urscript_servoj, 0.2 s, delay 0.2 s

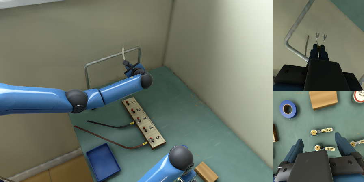R joints 8 23 102 0 -108 -2, 597 -288 94, 29 -4 -96, -10 -100 1, 94. L joints -12 55 41 -69 -86 -70, 769 281 211, 29 89 -34, -89 13 -43, 9. Torso joints 609. Camera 210 -399 888, 49 52 -70, 76 -64 5
servoj([0.1406, 0.3997, 1.7882, 0.0029, -1.8879, -0.0422]) # right
rq_move(0) # right
servoj([-0.2105, 0.9586, 0.7073, -1.2102, -1.5042, -1.2189]) # left
rq_move(231) # left
set_torso([0.609])

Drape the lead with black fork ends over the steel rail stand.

rq_move(130) # left
